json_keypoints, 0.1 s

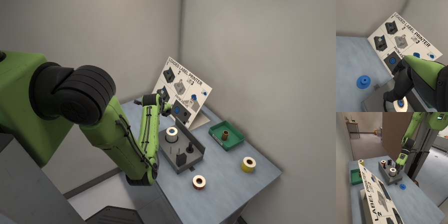R 472 -257 150, 0 0 -100, 94 -34 0, 39, tips 15 10 125, 15 83 126, 6 44 74, -10 40 66. Base. Camera -226 -384 859, 72 10 -68, 14 -99 1
{"arm": {"points": [471.5, -257.4, 270.3, 444.1, -247.1, 150.3, 499.1, -267.2, 150.3], "thumb": [14.9, 9.9, 124.5], "index": [15.2, 83.3, 125.6], "middle": [6.5, 43.6, 74.0], "ring": [-9.8, 40.3, 66.0]}, "base": [0.0, 0.0, 0.000]}

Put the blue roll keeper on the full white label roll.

{"arm": {"points": [497.1, -217.5, 254.2, 471.1, -211.9, 134.2, 523.3, -222.6, 134.2], "thumb": [15.0, 12.6, 124.5], "index": [15.2, 78.2, 125.6], "middle": [5.5, 43.6, 74.1], "ring": [-10.8, 40.3, 66.1]}}
